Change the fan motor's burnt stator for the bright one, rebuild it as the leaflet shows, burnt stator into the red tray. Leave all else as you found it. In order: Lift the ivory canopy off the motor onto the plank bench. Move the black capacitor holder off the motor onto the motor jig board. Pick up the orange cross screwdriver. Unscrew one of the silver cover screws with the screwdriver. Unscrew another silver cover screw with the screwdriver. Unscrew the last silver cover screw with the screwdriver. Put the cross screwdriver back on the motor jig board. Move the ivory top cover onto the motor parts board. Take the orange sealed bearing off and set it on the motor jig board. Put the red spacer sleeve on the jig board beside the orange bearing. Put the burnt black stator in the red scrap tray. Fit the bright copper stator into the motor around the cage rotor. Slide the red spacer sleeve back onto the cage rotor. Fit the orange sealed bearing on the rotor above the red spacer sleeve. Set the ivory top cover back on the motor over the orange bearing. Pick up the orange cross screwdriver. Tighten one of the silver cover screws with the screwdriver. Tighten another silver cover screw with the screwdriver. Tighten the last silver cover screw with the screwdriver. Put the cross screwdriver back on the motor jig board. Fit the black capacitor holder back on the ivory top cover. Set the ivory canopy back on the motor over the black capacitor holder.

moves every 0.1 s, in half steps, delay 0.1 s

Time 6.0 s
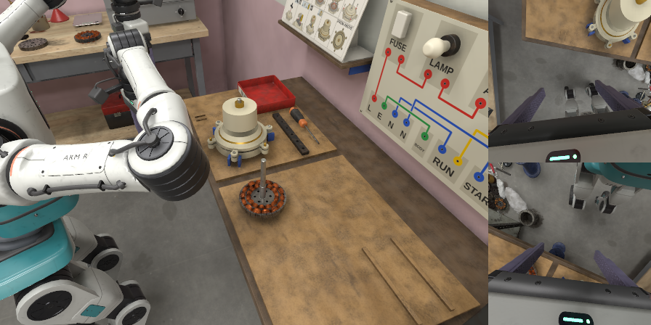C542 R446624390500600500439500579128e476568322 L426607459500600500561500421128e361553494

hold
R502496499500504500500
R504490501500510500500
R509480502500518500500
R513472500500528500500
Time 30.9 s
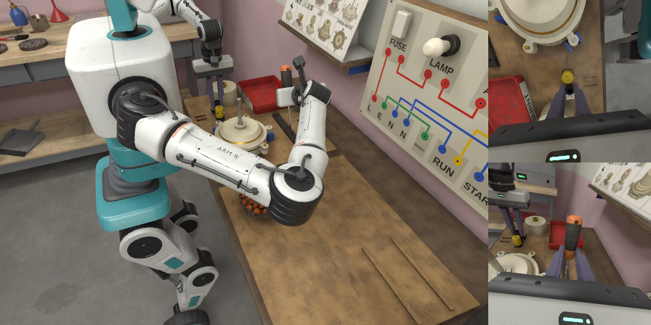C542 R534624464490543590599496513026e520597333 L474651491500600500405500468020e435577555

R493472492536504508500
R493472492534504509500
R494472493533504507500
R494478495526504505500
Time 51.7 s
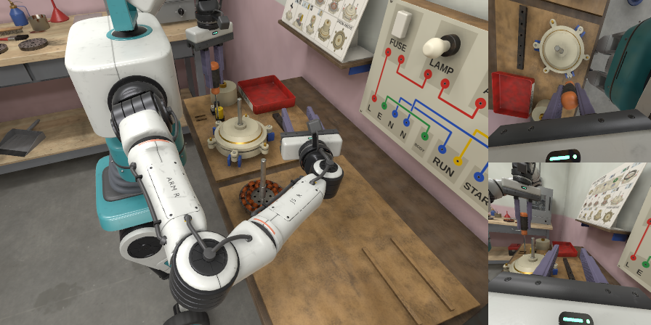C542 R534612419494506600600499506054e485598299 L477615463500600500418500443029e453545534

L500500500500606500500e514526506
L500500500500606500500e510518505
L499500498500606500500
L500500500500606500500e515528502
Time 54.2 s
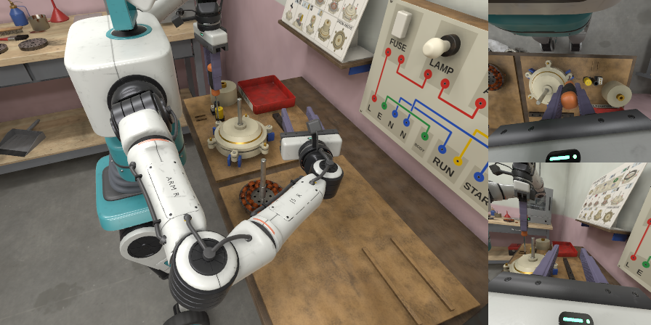C542 R534613419494506600600499506054e485598300 L477616463500600500443500582029e460558536

L500504500500392500500
L500504500500392500500e484468496
L500506500500392500500
L500506500500392500500e484470494
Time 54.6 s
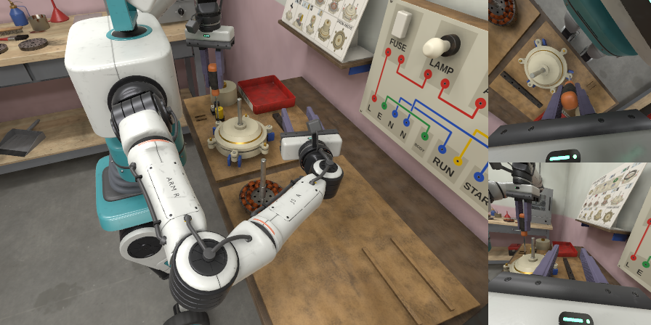C542 R534612419494506600600499506054e485598299 L477616463500600500401500515029e457551535

L500506500500394500500
L500506500500394500500e481468493
L498506501500392500500
L498506501500392500500
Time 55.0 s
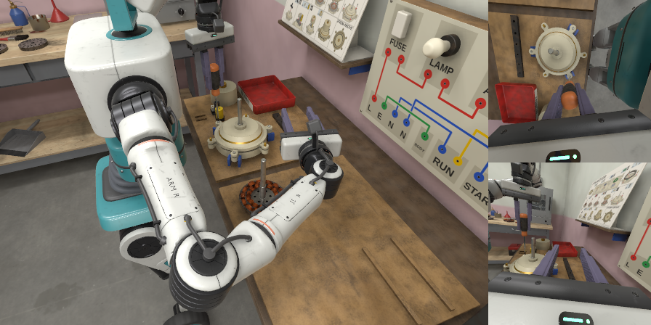C542 R534612419494506600600499506054e485598299 L477616463500600500420500440029e453544534

L499506502498392501500e478468490
L499506502498392501500
L498506501500392500500
L498506499500392500500e479464479
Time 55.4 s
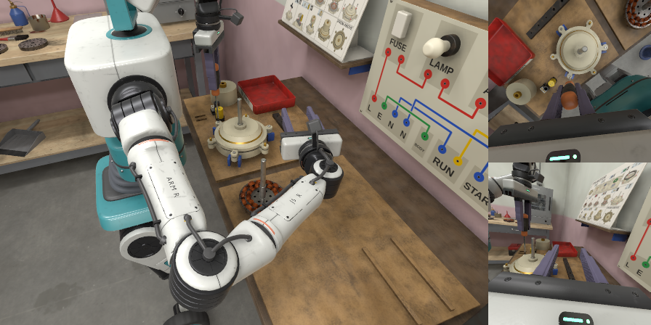C542 R534612419494506600600499506054e485598300 L477616463500600500479500402029e448538532

L499506498501392502500
L499506498501392502500e481464477
L498506499500392500500
L498506499500392500500e473462472
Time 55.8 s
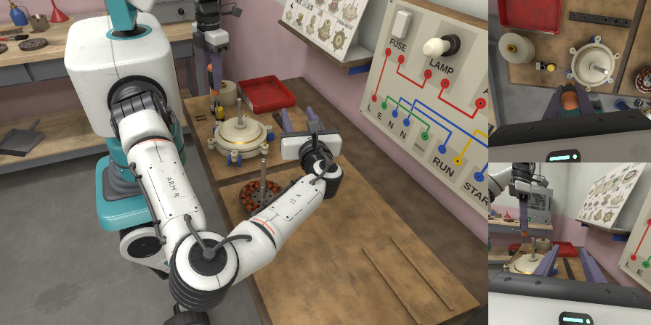C542 R534613419494506600600499506054e485598300 L477616463500600500564500423029e444530527

L498504501498400501500
L498498501498438501500
L498492499500484500500
L498490501500540500500e507510508
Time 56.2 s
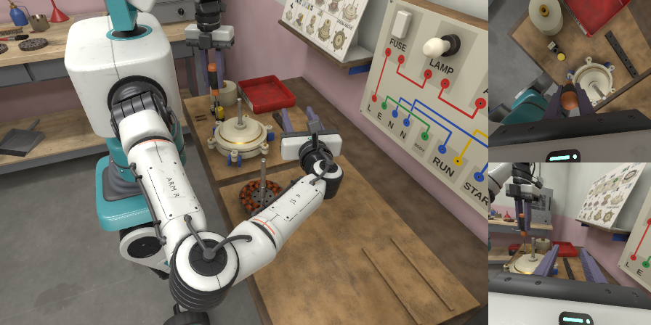C542 R534613419494506600600499506054e485598299 L477616463500600500598500479029e438524523

L500494500500584500500e519526523
L501500502500602500500
L502500499501606502500e526536526
L502500499501606502500
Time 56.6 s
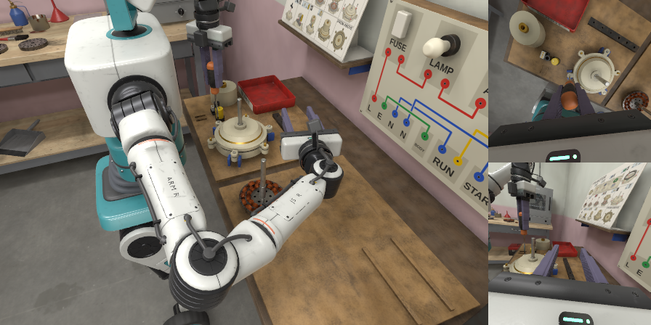C542 R534612419494506600600499506054e485597299 L477615463500600500575500434029e442528527

L500500500500606500500e523534520
L500500500500606500500
L501500502500606500500
L502500501500606500500e519532515
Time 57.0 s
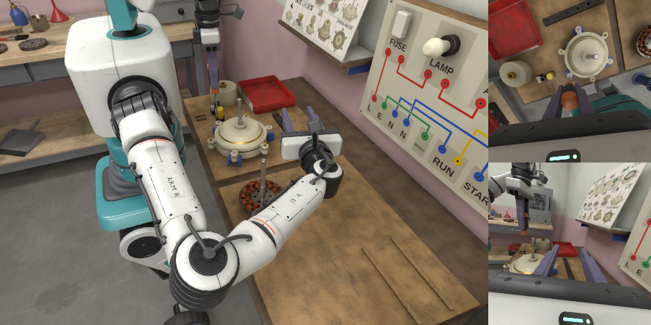C542 R534612419494506600600499506054e485597299 L477615463500600500514500401029e447536531

L502500499500606500500
L500500500500606500500
L500500500500606500500e519530507
L502500499500606500500
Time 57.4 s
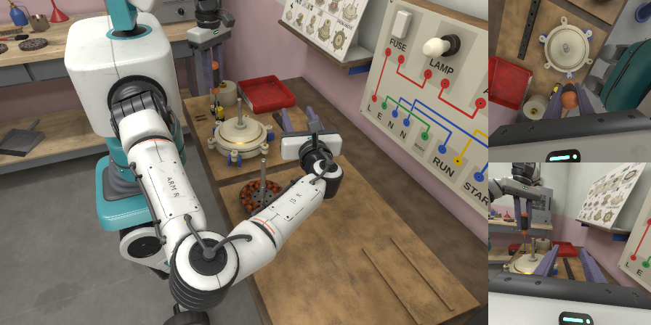C542 R534612419494506600600499506054e485598299 L477615463500600500431500428029e452544534

L501500498500606500500
L500500500500606500500e518530503
L500500500500606500500
L498500501499606498500
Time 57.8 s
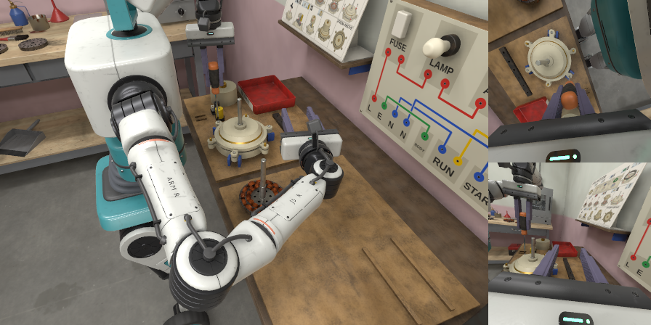C542 R534613419494506600600499506054e485598299 L477615463499600500400499500029e456551535

L501500498500606500500e516528504
L500500500500606500500
L500500500500606500500
L499500498500606500500e516528497
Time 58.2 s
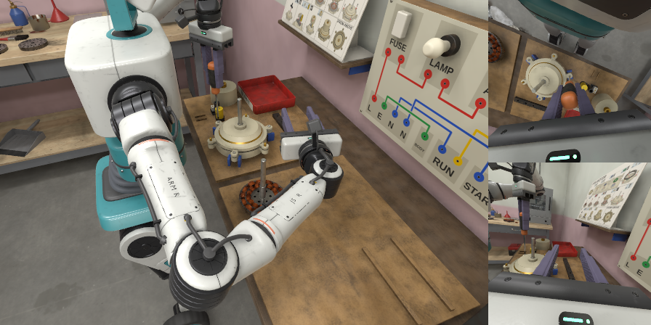C542 R534612419494506600600499506054e485598299 L477615463500600500431500572029e460557535

L499500498500606500500
L500500500500606500500e510520499
L500500500500600500500e502502499
L499506498500562500500
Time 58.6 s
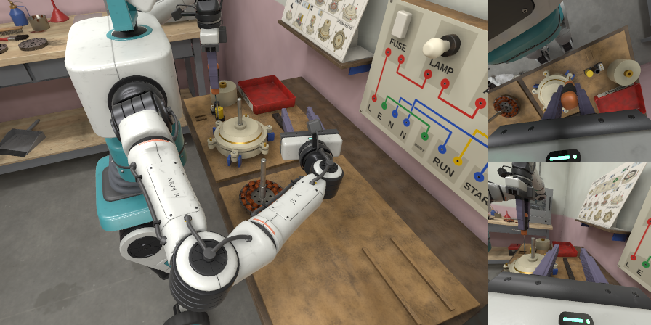C542 R534612419494506600600499506054e485598299 L477615463500600500504500600029e463563535

L499512498500514500500
L500510500500458500500e491488505
L501504502498416501500e483474505
L498504501499396498500
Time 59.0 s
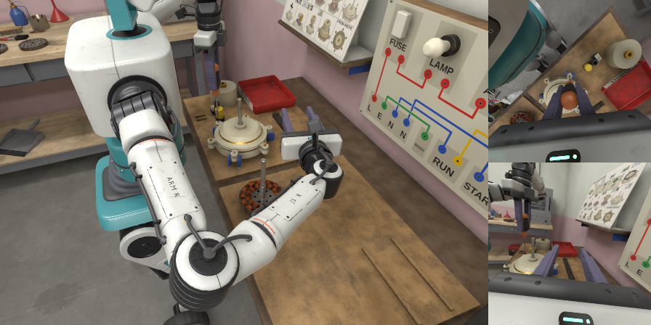C542 R534612419494506600600499506054e485598299 L477616463500600500518500598029e462562535

L500504500500392500500
L500504500500392500500e484472501
L500504500500392500500
L500504500500390500500
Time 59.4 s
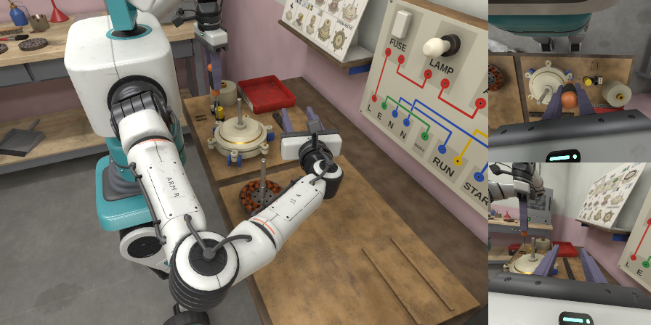C542 R534613419494506600600499506054e485598300 L477616463500600500452500588029e459556535

L500504500500390500500
L500504500500392500500
L500504500500392500500
L501506504498392501500
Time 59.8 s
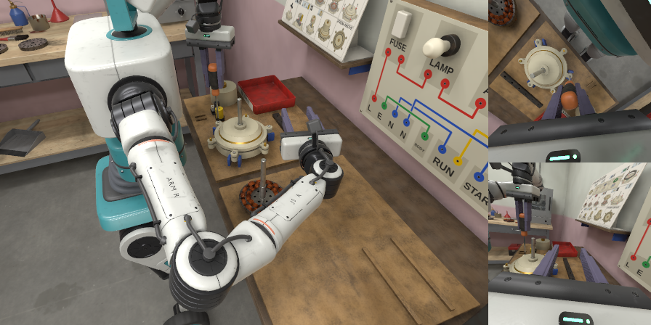C542 R534612419494506600600499506054e485598299 L477616463500600500401500516029e456550535

L499506504498392501500e479470498
L498506501500390500500
L498506499502390499500
L498506501500392500500e479466485
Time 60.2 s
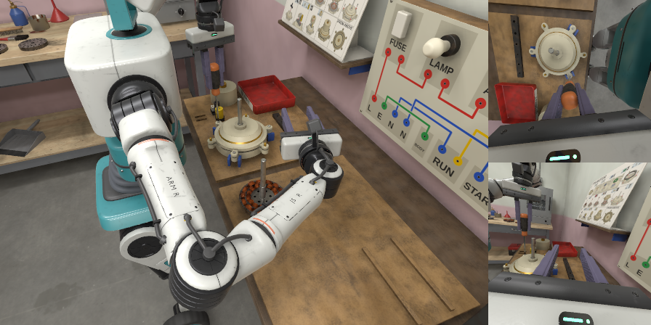C542 R534612419494506600600499506054e485597300 L477616463500600500420500440029e452544534

L498506501500392500500
L498506501500392500500
L498506499500392500500e481466485
L498506499500390500500
